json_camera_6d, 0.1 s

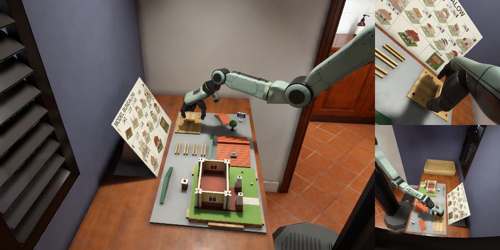R 29 -45 1329, 1 73 68, -99 -8 11, 48, tips 19 10 149, 20 102 150, 8 52 90, -13 48 80. Base. Camera 809, -1 -82 -57
{"arm": {"position": [0.029, -0.045, 1.329], "rotation": [-0.134, 0.678, -0.723, -0.991, -0.082, 0.107], "gripper": 0.048, "thumb": [0.019, 0.010, 0.149], "index": [0.020, 0.102, 0.150], "middle": [0.008, 0.052, 0.090], "ring": [-0.013, 0.048, 0.080]}, "base": [0.000, 0.000, 0.000]}

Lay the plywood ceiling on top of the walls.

{"arm": {"position": [0.015, -0.059, 1.359], "rotation": [-0.134, 0.692, -0.709, -0.991, -0.087, 0.103], "gripper": 0.048, "thumb": [0.019, 0.010, 0.149], "index": [0.020, 0.102, 0.150], "middle": [0.008, 0.052, 0.090], "ring": [-0.013, 0.049, 0.079]}, "base": [0.000, 0.000, 0.000]}
